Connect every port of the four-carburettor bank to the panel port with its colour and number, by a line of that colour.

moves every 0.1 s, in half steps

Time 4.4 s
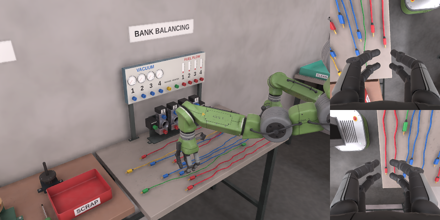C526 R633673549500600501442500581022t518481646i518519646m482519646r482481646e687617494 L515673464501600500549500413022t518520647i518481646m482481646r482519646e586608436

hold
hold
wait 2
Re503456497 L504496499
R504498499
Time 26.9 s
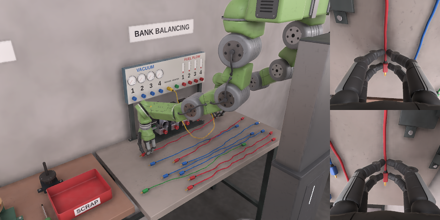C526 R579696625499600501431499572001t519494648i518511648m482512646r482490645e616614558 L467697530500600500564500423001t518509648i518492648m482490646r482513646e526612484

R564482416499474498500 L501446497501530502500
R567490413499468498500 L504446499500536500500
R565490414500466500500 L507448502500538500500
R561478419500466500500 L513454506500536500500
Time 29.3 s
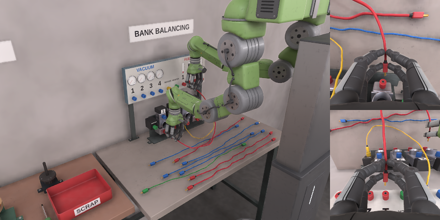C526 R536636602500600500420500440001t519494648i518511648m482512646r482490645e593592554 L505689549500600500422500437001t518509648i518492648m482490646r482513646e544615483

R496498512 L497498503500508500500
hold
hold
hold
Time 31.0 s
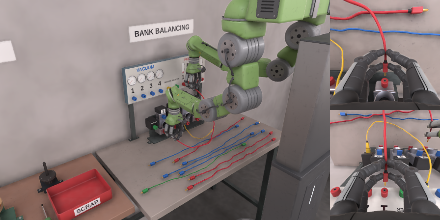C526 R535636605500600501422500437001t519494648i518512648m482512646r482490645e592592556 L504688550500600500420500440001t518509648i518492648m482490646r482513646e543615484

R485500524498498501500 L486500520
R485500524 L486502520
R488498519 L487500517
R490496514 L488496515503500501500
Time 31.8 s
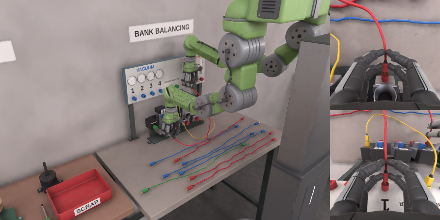C526 R531637611500600500423500436001t519494648i518512648m482512646r482490645e588588561 L500689555500600501419500441001t518509648i518492648m482490646r482513646e539613490

hold
hold
R496496508 L492492513
R492494513 L486488522
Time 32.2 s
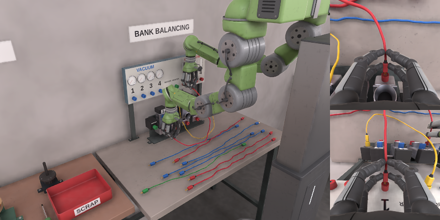C526 R530637611500600500423500436001t519494648i518512648m482512646r482490645e588588561 L500689555500600500419500441001t518509648i518492648m482490646r482513646e539613490

R488494515 L480486528
R489494517 L479484531
R486492520 L481484530
R483492523503500501500
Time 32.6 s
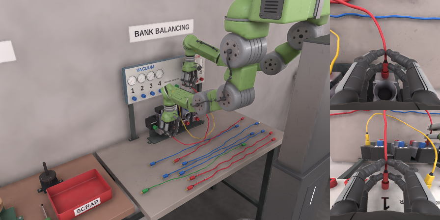C526 R530636612500600499423500436002t519495648i518512648m482513646r482490645e586585563 L498688557501600499419500441001t518509648i518492648m482490646r482513646e536611494

R483494523 L485488524
R486494520 L486490522
R486494520
hold
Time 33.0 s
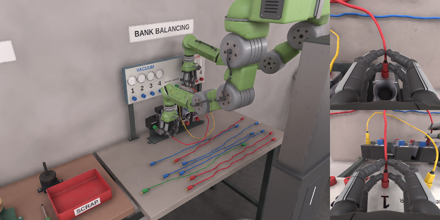C526 R529636613501600499423500436002t519495648i518512648m482513646r482490645e585584564 L498688557501600499419500441001t518509648i518492648m482490646r482513646e536611495

hold
R493498511501500502500i500458471m500463477 L493494511503500501500t500470481i500542470r500463477
R501498502500500500500t499521487i500468480m500472485r500526485 L501496502t500478487i500532479m500527484r500471484
R500500500t499502495i500489493m500491495r500507496 L502498499500502500500t500496495i500508492m500508495r500490495
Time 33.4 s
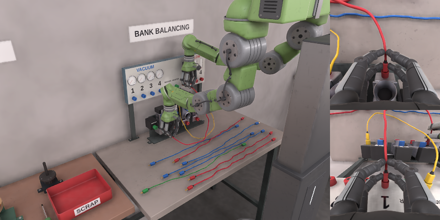C526 R529636613501600499424500435002t519494648i518512648m482513646r482490645e585585563 L498688557501600499419501441001t518509648i518492648m482490646r482513646e537612493

Rt499488499i500506498m500505500r500493501 Lt500509498i500491498m500492500r500505500
R501498502t499486499i500509499m500507501r500490501 Lt500511499i500488498m500490500r500507500
R503496501t500485501i500511500m500508502r500490502 Lt500512501i500486500m500490501r500507501
R511490488t500494500i500507500m500505501r500494501 L505494496t500505501i500492501m500494501
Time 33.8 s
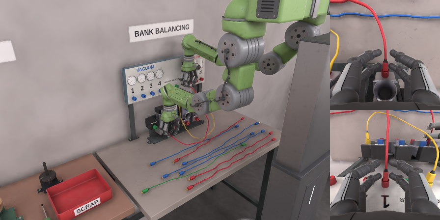C526 R529636613501600499423500436018t518483646i518517646m482517646r482483646e586585563 L498688558501600499419500442017t518518646i518485646m482483646r482517646e537612493

R522480471500502500500t500499500i500502500m500502500r500498500 L511488488501498502500i500498501m500498501r500501501
R539470448500510500500t500502500i500499500r500501500 L516480480501490502500t500499500m500501500
R555470432500518500500m500499500 L520476472500480500500t500499500m500501500r500499500
R569486438500528500500 L520472474500470500500
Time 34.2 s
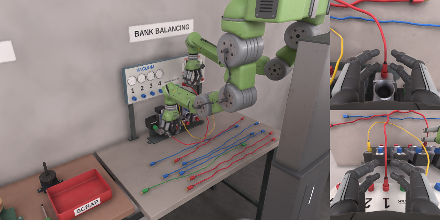C526 R536631604501600500419500441024t518480646i518520646m482520647r482480647e593588555 L501685554501600499423500436024t518520647i518480647m482480647r482520647e540612488

R580510457499534498500 L520474474500464500500
R585532483497538499500 L519476476500462500500
R586548504497538499500 L517478475500462500500
R584556517499538498500e531518491 L515482471500462500500e516504473
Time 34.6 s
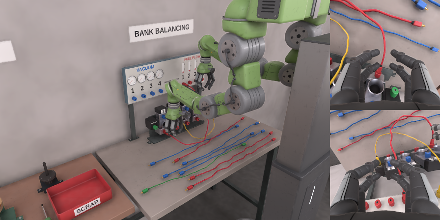C526 R553636599500600499407500464023t518481646i518520646m482520647r482480647e606594548 L504679549500600500443500418023t518520647i518481647m482480647r482520647e544611483

R583556520499538498500e549532487 L515488465500460500500e509504484
R581556520500536500500 L514496461499460498500
R579558521502536499500 L511502458500462500500
R579558525502538499500 L509506459500462500500
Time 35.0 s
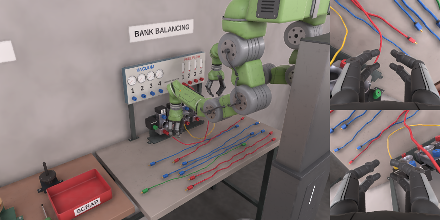C526 R570649604500600499401500490023t518481646i518520646m482519647r482480647e616601545 L507678541501600500469501405023t518520647i518481647m482480647r482520647e548612475

R578558528500538500500 L508508461500462500500
R576558529500536500500 L508512461500462500500
R574558529502536499500 L508514461498462501500
R574558529502536499500 L506514462500460500500
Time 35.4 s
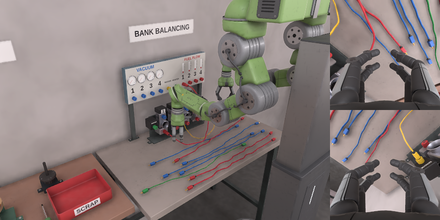C526 R584660609500600499401500514023t518481646i518520646m482519647r482481647e623607544 L508680534501600500493500400023t518520647i518481647m482480647r482520647e551612469

R574558529502536499500 L504514463500460500500
R573558527502538499500 L506516462500462500500
R573558527502538499500 L506516464500462500500
R574560529502536499500 L505518465500462500500
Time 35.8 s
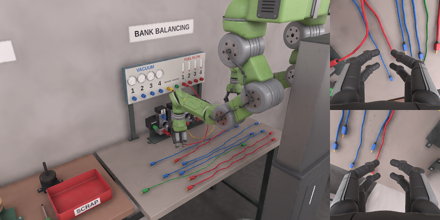C526 R601674616500600499410500544023t518481646i518520646m482519647r482481647e628611544 L509684526501600501525500403023t518520647i518481647m482480647r482520647e555612463

R571560528502536499500 L503520467500462500500
R565560524502538499500 L503524473498460501500
R553554519502536499500 L503526484498462501500
R532544512502528499500 L502522493501470502500
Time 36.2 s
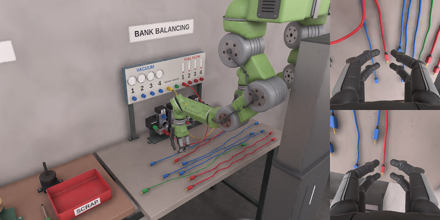C526 R615687622499600499425500566023t518481646i518520646m482519647r482481647e631614548 L510689521500600500552500414023t518520647i518481647m482480647r482520647e557613461

R512530504502520499500 L501514496501478502500
R504514499502512499500 L501506497500488500500
R499502498
hold
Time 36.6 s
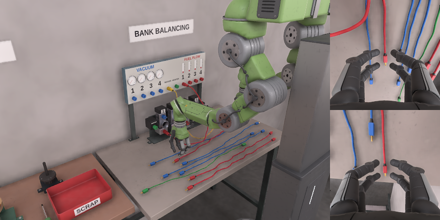C526 R617691623499600499432500573023t518481646i518520646m482519647r482481647e631615548 L510691520500600500560500420023t518520647i518481647m482480647r482520647e557613461

hold
hold
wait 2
L497500499
R499498498
